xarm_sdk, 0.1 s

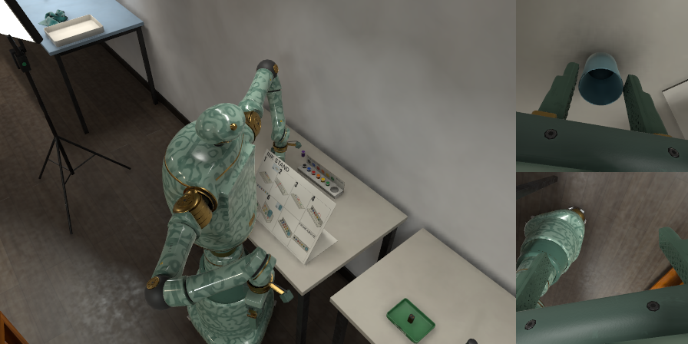R 352 -448 371, 0 0 -100, 0 -100 0, 110. L 122 446 46, 0 0 -100, 23 -97 0, 47. Base. Camera 601 -1051 1541, -27 67 -70, 94 34 -3
right.set_servo_cartesian([352.3, -448.3, 371.2, 179.9, 0.0, 0.0])
right.set_gripper_position(850)
left.set_servo_cartesian([122.1, 446.4, 45.6, 179.8, 0.0, 13.5])
left.set_gripper_position(364)
base.move(0.0, 0.0, 0.0)

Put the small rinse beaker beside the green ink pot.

right.set_servo_cartesian([352.4, -448.5, 371.0, 179.9, 0.0, 0.0])
left.set_servo_cartesian([122.1, 446.2, 46.1, 179.8, 0.0, 13.5])
left.set_gripper_position(268)
